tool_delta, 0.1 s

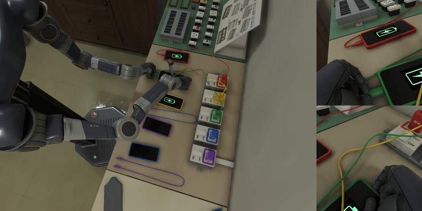R 89 919 505, -19 90 40, 98 15 14, 3, tips 19 43 100, 16 78 107, 6 45 63, -10 43 56, -22 41 51. L -56 926 553, 41 90 -11, -23 -1 -97, 0, tips 17 -42 103, 19 -54 104, 7 -45 62, -10 -43 56, -22 -42 51. Base. Camera 920, -4 93 36, 100 4 0

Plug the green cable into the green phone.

R504485516504500498504t498487505i502485497m500500500r500500500l501500501 L508504509499499503500t505480486i504519489m500500500r500500500l500500500 B500500500
